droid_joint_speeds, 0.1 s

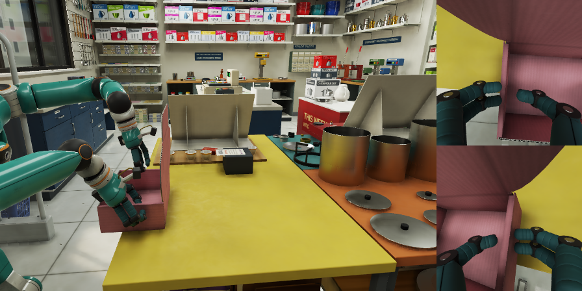R joints 79 64 -55 112 -120 63 -28, 575 -126 867, 48 32 -82, 19 -95 -26, 24, tips 0 -26 131, 12 15 126, -12 14 126. L joints 109 54 -78 101 -100 83 -15, 552 103 903, 25 3 -97, 3 -100 -3, 21, tips 0 20 130, 12 -19 130, -12 -18 130. Torso joints 414. Base. Camera 713 -809 1254, 9 95 -29, 100 -10 0

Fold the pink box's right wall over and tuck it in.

[0.48, -0.43, -0.29, -0.41, 0.36, 1.06, 0.15, 0.80, 0.000, 0.000, 0.000, 0.000, 0.003, 0.011, 0.000, 0.003, 0.011, -0.21, 0.00, -0.09, 0.02, -0.21, -0.18, 0.03, 0.83, 0.000, 0.000, 0.000, 0.000, 0.000, 0.000, 0.000, 0.000, 0.000, 0.000, 0.000, 0.000, 0.00]
